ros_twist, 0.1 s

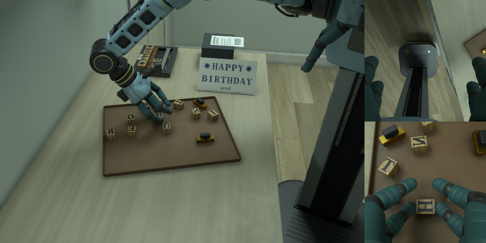R 325 -502 43, -36 50 -79, 81 58 0, 18, tips 19 -18 131, 19 17 131, -19 20 132, -19 -20 132. L 404 -80 326, 0 0 -100, 0 -100 0, 112, tips 19 66 131, 19 -66 131, -19 -66 131, -19 66 131. Base. Camera 1010 -82 629, -70 -37 -61, -47 88 1

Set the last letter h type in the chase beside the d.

right_twist: {linear: {x: -0.007, y: -0.008, z: 0.130}, angular: {x: 0.00, y: 0.00, z: -0.04}}
right_gripper: {position: 0.020}
right_thumb: {thumb_x: 0.000, thumb_y: 0.000, thumb_z: 0.000}
right_index: {index_x: 0.000, index_y: 0.000, index_z: 0.000}
right_middle: {middle_x: 0.000, middle_y: -0.011, middle_z: -0.008}
right_ring: {ring_x: 0.000, ring_y: 0.000, ring_z: 0.000}
left_twist: {linear: {x: 0.000, y: 0.000, z: 0.000}, angular: {x: 0.00, y: 0.00, z: 0.00}}
left_gripper: {position: 0.112}
left_thumb: {thumb_x: 0.000, thumb_y: 0.000, thumb_z: 0.000}
left_index: {index_x: 0.000, index_y: 0.000, index_z: 0.000}
left_middle: {middle_x: 0.000, middle_y: 0.000, middle_z: 0.000}
left_ring: {ring_x: 0.000, ring_y: 0.000, ring_z: 0.000}
cmd_vel: {linear: {x: 0.000, y: 0.000}, angular: {z: 0.00}}
